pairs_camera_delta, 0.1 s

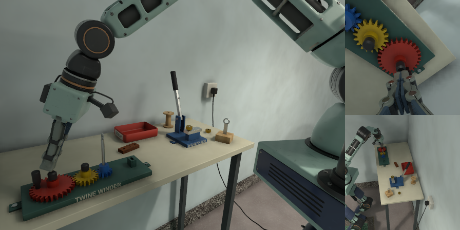R -269 102 433, -43 88 20, 13 28 -95, 0. Camera 316, 5 -96 -27

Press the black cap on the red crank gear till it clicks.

position x=+0 y=+7 z=+2
